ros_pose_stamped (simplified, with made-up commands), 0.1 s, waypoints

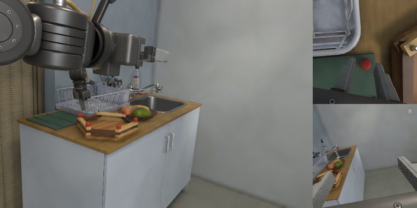R 588 -252 1288, 52 85 -9, 85 -52 0, 110. L 354 630 912, 17 13 -98, 60 -80 0, 33. Base. Camera 568 -764 1311, 13 96 -24, 99 -11 9
right_pose: {position: {x: 0.5882, y: -0.2520, z: 1.2876}, orientation: {x: -0.643, y: -0.358, z: -0.590, w: 0.331}}
right_gripper: {position: 0.1100}
left_pose: {position: {x: 0.3541, y: 0.6296, z: 0.9122}, orientation: {x: -0.942, y: -0.317, z: -0.100, w: 0.034}}
left_gripper: {position: 0.0328}
base: {forward: 0.0000, left: 0.0000, turn_left: 0.000}

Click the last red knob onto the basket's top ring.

right_pose: {position: {x: 0.5892, y: -0.2522, z: 1.2870}, orientation: {x: -0.644, y: -0.357, z: -0.590, w: 0.331}}
left_pose: {position: {x: 0.3541, y: 0.6252, z: 0.8987}, orientation: {x: -0.943, y: -0.314, z: -0.100, w: 0.036}}
base: {forward: -0.0001, left: 0.0000, turn_left: 0.000}
